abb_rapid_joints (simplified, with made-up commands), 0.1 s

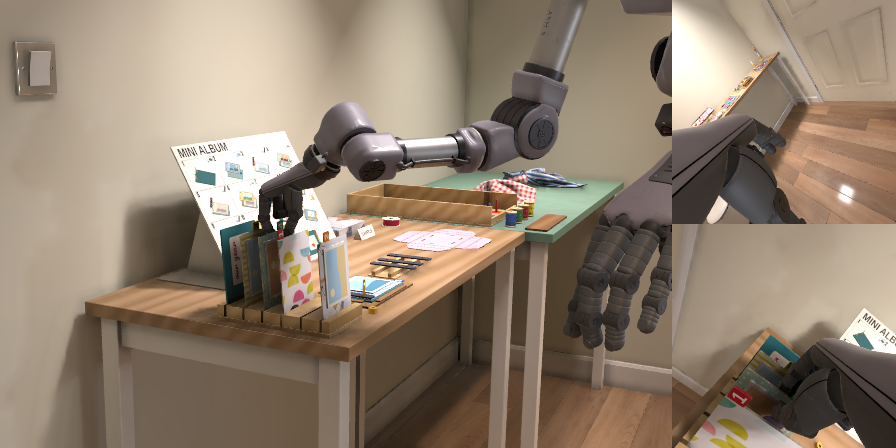R joints 9 7 80 -30 -66 63, 512 -415 136, 5 -7 -100, 56 -82 9, 1, tips 15 39 124, 21 55 125, 5 55 125, -11 40 60, -27 37 55. L joints 22 23 85 23 -71 -2, 593 425 239, 0 0 -100, -100 0 0, 96, tips 15 12 123, 26 -105 124, 5 -106 125, -16 -106 122, -40 -102 103. Torso joints 770. Base. Camera 1124 891 439, -47 -86 -19, -88 48 1
T_ROB_R: MoveAbsJ [9.1,6.8,79.9,-29.5,-66.3,62.5], v10, fine, tool0;
T_ROB_R: g_MoveTo 0.6;
T_ROB_R: Set_thumb [14.8,39.2,123.9];
T_ROB_R: Set_index [21.1,54.8,125.1];
T_ROB_R: Set_middle [5.0,54.8,124.8];
T_ROB_R: Set_ring [-11.5,40.4,59.8];
T_ROB_R: Set_little [-27.1,37.5,54.7];
T_ROB_L: MoveAbsJ [22.1,22.6,85.1,23.2,-70.6,-2.0], v10, fine, tool0;
T_ROB_L: g_MoveTo 96.0;
T_ROB_L: Set_thumb [15.0,12.0,123.1];
T_ROB_L: Set_index [25.9,-105.4,124.4];
T_ROB_L: Set_middle [5.0,-106.2,125.3];
T_ROB_L: Set_ring [-16.1,-106.3,121.7];
T_ROB_L: Set_little [-39.7,-102.0,103.2];
Set_torso [769.7];
Set_base [0.0,0.0,0.0];

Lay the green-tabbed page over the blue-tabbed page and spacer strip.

T_ROB_R: MoveAbsJ [9.2,7.1,81.3,-29.0,-67.6,61.7], v60, fine, tool0;
T_ROB_R: g_MoveTo 0.0;
T_ROB_R: Set_thumb [16.1,50.3,119.9];
T_ROB_R: Set_index [21.1,48.9,123.0];
T_ROB_R: Set_middle [5.0,48.8,122.0];
T_ROB_R: Set_ring [-11.5,41.3,57.4];
T_ROB_R: Set_little [-27.1,38.0,53.6];
Set_base [0.0,-0.3,0.0];
